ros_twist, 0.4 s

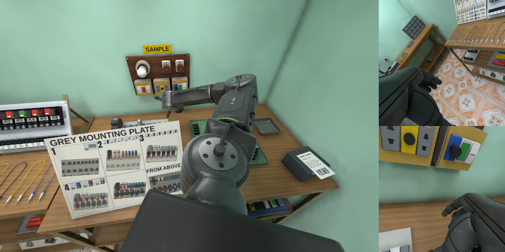R 331 -682 899, 35 -11 -93, -31 -95 0, 45, tips 13 0 104, 13 78 105, 6 36 62, -9 34 55, -19 34 49. L 507 257 1162, 0 0 -100, -100 0 0, 81, tips 13 10 103, 18 -89 104, 3 -90 105, -11 -90 102, -24 -88 86. Base. Head -75 43. Camera 74 -81 1404, 19 -71 -68, -97 -26 0

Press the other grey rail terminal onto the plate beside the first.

right_twist: {linear: {x: -0.219, y: -0.088, z: 0.001}, angular: {x: 0.00, y: -0.01, z: -0.53}}
right_gripper: {position: 0.045}
right_thumb: {thumb_x: 0.000, thumb_y: 0.000, thumb_z: 0.000}
right_index: {index_x: 0.000, index_y: 0.000, index_z: 0.000}
right_middle: {middle_x: 0.000, middle_y: 0.000, middle_z: 0.000}
right_ring: {ring_x: 0.000, ring_y: 0.000, ring_z: 0.000}
right_little: {little_x: 0.000, little_y: 0.000, little_z: 0.000}
left_twist: {linear: {x: 0.000, y: -0.001, z: 0.000}, angular: {x: 0.00, y: 0.00, z: 0.00}}
left_gripper: {position: 0.081}
left_thumb: {thumb_x: 0.000, thumb_y: 0.000, thumb_z: 0.000}
left_index: {index_x: 0.000, index_y: 0.000, index_z: 0.000}
left_middle: {middle_x: 0.000, middle_y: 0.000, middle_z: 0.000}
left_ring: {ring_x: 0.000, ring_y: 0.000, ring_z: 0.000}
left_little: {little_x: 0.000, little_y: 0.000, little_z: 0.000}
cmd_vel: {linear: {x: 0.000, y: 0.000}, angular: {z: 0.000}}
head: {pan: 0.00, tilt: 0.00}
